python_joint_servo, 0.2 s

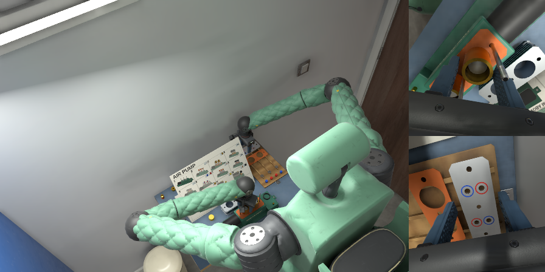R joints 78 40 -112 91 -102 60 -34, 777 -227 55, 0 0 -100, 100 0 0, 59. L joints 63 34 -105 127 -126 82 39, 443 25 99, 0 1 -100, 87 50 0, 49. Torso joints 897. Base. Camera -205 496 1636, 58 -28 -76, -53 -84 -10
right.servo_j([1.357, 0.697, -1.953, 1.585, -1.772, 1.053, -0.600])
right.gripper.move(0.059)
left.servo_j([1.101, 0.590, -1.830, 2.225, -2.208, 1.431, 0.688])
left.gripper.move(0.049)
torso.move(0.897)
base.move(0.000, 0.000, 0.000)

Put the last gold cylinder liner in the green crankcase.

left.servo_j([1.102, 0.591, -1.829, 2.227, -2.207, 1.431, 0.688])
